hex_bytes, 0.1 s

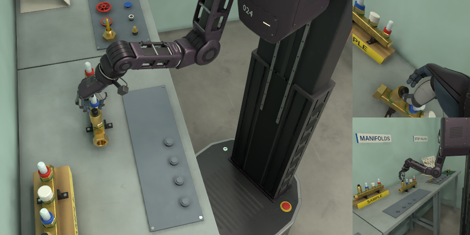R -232 975 759, 0 100 0, -98 0 -18, 23, tips 12 22 104, 20 56 105, 5 57 105, -9 34 55, -18 32 50. Base. Camera 1123, 0 80 60, 100 0 0

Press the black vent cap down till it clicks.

800800800800800800B28800800800800800800800800800800800800800800800800800800
